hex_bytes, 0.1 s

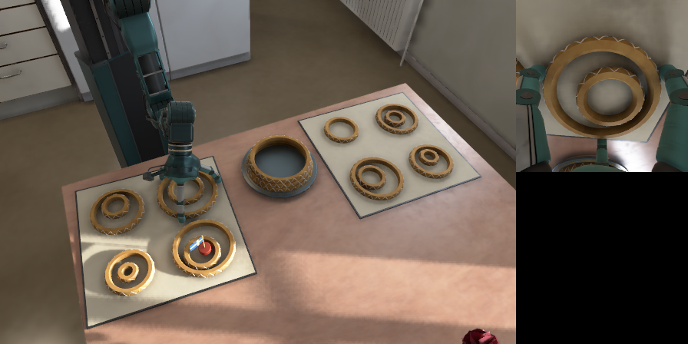R -198 935 687, 0 100 0, 6 0 100, 148, tips 0 -92 148, 81 47 147, -81 47 147. Base. Camera 948, 0 78 63, 100 0 0

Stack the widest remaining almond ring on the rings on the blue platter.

8008008008008008000008008828337837B78308A47A7845800800800
